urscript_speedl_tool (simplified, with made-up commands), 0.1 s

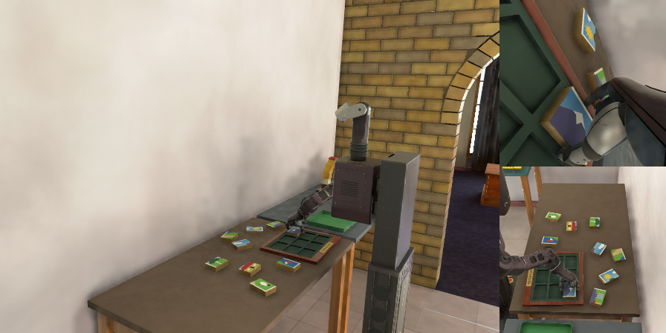R 254 738 1923, 19 92 33, -87 0 50, 43, tips 13 1 104, 13 76 106, 5 37 55, -8 34 49, -18 34 44. Base. Camera 767, 1 21 98, 100 -3 0

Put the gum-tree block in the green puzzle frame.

speedl(in_tool([-0.001, 0.001, -0.032, 0.00, 0.00, 0.00]), a=5)
rq_move(121)
set_thumb([0.000, 0.000, 0.000])
set_index([0.000, 0.000, 0.000])
set_middle([0.000, 0.004, 0.013])
set_ring([0.000, 0.000, 0.000])
set_little([0.000, -0.002, 0.013])
set_base([0.000, 0.000, 0.00])
